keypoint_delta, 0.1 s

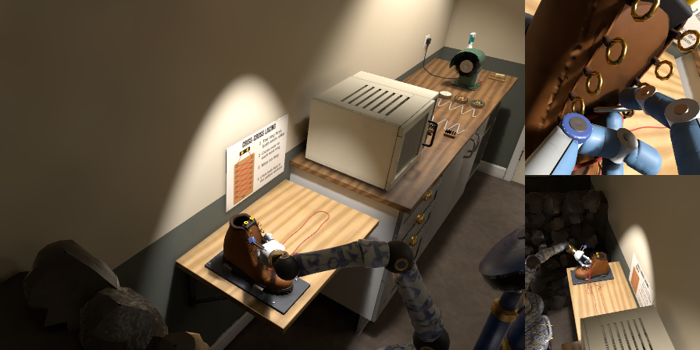R 55 1084 1216, -25 45 86, 87 -28 41, 23, tips 0 28 103, 13 8 147, -13 8 147. Base. Camera 2038, 3 54 84, 100 -5 0

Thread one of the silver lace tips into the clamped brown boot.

R499500501506502502498504498t500500500i500500500m501500500 B500500500
